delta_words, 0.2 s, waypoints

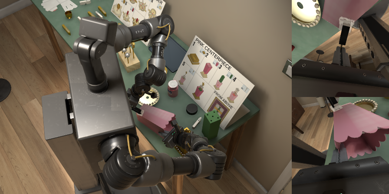R -10 1519 825, -62 57 54, 65 0 76, 2. L -168 1438 947, -39 92 4, -26 -7 -96, 3. Base. Camera 1565, -5 82 57, 100 6 0

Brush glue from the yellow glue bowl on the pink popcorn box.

R right 0 tipaway 0 close 2 L right 27 up 6 near 22 tipaway 0 close 3 B500500500
